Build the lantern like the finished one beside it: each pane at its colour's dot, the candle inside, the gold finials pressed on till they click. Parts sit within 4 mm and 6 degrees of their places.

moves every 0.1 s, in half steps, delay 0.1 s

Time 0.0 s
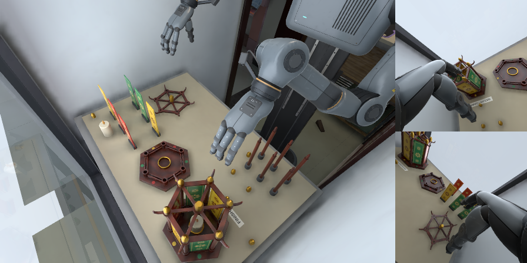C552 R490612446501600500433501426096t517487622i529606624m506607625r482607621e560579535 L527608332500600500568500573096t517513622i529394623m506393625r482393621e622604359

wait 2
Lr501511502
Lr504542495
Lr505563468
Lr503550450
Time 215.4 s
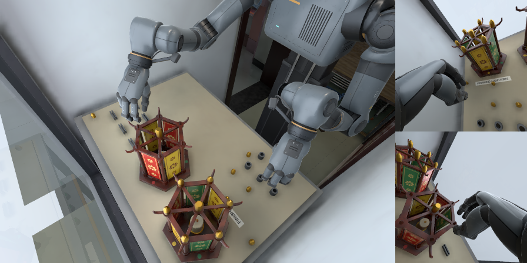C552 R460619363497600496458495409028t517525624i526569625m506569624r487540567e512607457 L556630320500600502547499588014t516468623i525438624m506438625r487460566e636633372

R413518562496532501500 L495486497
R413518562496532503500
R411518565498532502500 L502500500
R411518565498532502500
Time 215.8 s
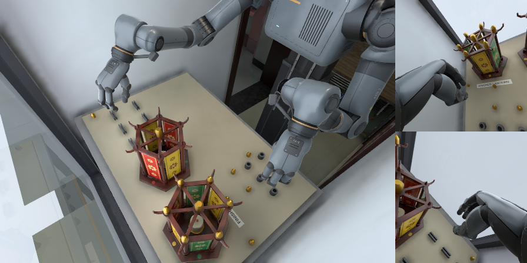C552 R441623377495600495438493422028t517525624i526569625m506569624r487540567e510607463 L555627319500600502547499588014t516468623i525438624m506438625r487460566e633631368

R411518563496532503500
R411518563496532503500
R413518564498530502500
R413518564499530504500
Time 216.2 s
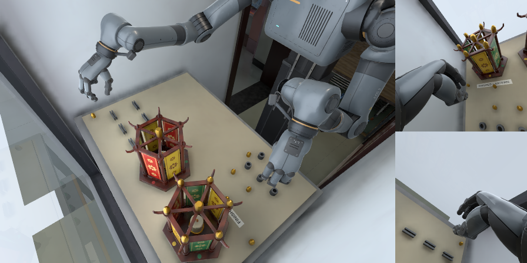C552 R421627391493600494421491439028t517525624i526569625m506569624r487540567e508605466 L555627319500600501547499588014t516468623i525438624m506438625r487460566e633631368

R411516563497532505500
R412516561499532504500
R418516558499530504500
R433514547499524504500
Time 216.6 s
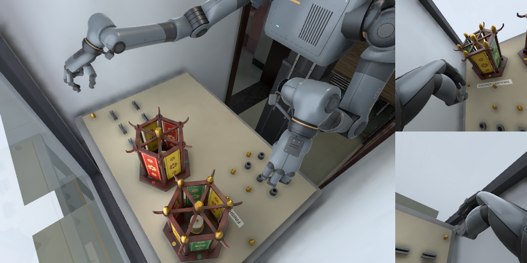C552 R401631405490599495409489460028t517525624i526570625m506569624r487540567e504599465 L555627319500600501547499588014t516468623i525438624m506438625r487460566e633631368

R453508534498518502500
R473502519500510502500
R491500506
hold
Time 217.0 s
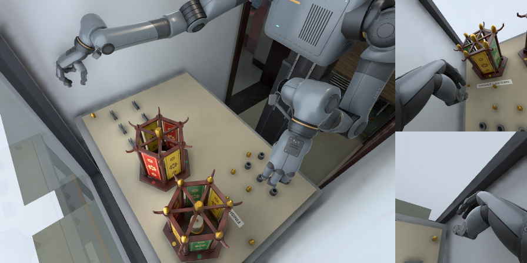C552 R392633412488599496405487470028t517525624i526570625m506569624r487540567e501591461 L555627319500600501547499588014t516468623i525438624m506438625r487460566e633631368

hold
hold
R500504500 L500502500
R500512500e500512502 L500512500e498512500
R500524500e500526502 L500526500e498528500
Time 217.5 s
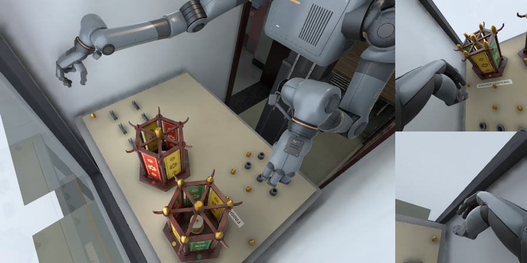C552 R392633411488599496405487470028t517525624i526570625m506569624r487540567e501592461 L555627319500600501547499588014t516468623i525438624m506438625r487460566e633631368

R500536500e500538500 L500538500e500538500
R500546500e500542500 L500546500e502542502
R500552500e502544498 L500552500e505544503
R500548500e500542498 L500546500e502542502
